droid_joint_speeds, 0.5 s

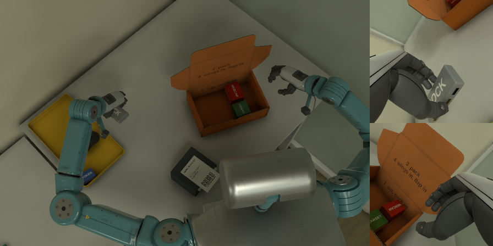R joints 55 54 -16 129 64 -75 27, 539 -220 954, 24 24 -94, 87 38 32, 34, tips 16 23 124, 21 71 126, 4 72 125. L joints 88 61 -58 91 92 -68 -35, 617 327 899, 19 11 -98, -55 83 -2, 39, tips 15 -17 124, 21 -72 126, 4 -69 125. Torso joints 158. Base. Camera -43 236 2180, 39 -9 -92, -25 -97 -1

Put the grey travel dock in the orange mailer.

[0.00, 0.00, 0.00, 0.00, 0.00, 0.00, 0.00, 0.65, 0.000, 0.000, 0.000, 0.000, 0.000, 0.000, 0.000, 0.000, 0.000, 0.12, -0.40, -0.07, 0.46, -0.30, -0.10, 0.65, 0.75, 0.000, 0.000, 0.000, 0.000, 0.000, 0.000, 0.000, 0.000, 0.000, 0.000, 0.000, 0.000, 0.000]
